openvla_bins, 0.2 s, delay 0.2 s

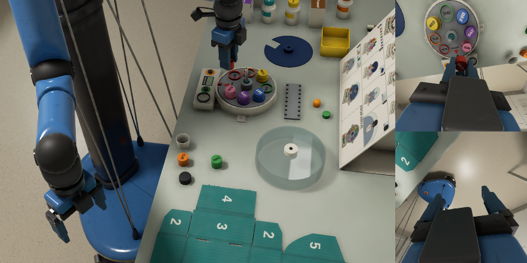R -247 187 1150, 5 66 75, -66 59 -47, 94. L 84 -193 1465, 5 67 74, -54 64 -55, 27. Base. Camera 1113, -5 -66 -75

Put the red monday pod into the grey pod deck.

128 128 128 128 128 128 255 133 131 150 128 128 128 61 128 128 128
